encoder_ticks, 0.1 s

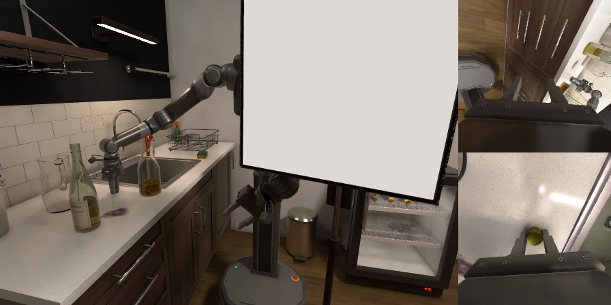R joints 2 54 57 58 -73 -137, 347 -662 924, 0 0 -100, -94 -33 0, 32. L joints 35 -7 52 43 -86 17, 548 -37 971, -14 -71 -69, 20 -70 68, 55. Torso joints 936. Camera 1213 131 1359, -94 -26 -24, -26 96 -1
2068,2663,2692,2707,1223,490,32,2441,1969,2642,2540,1070,2236,55,936

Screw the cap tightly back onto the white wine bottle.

2062,2672,2710,2713,1214,502,0,2441,1969,2643,2540,1070,2236,55,936
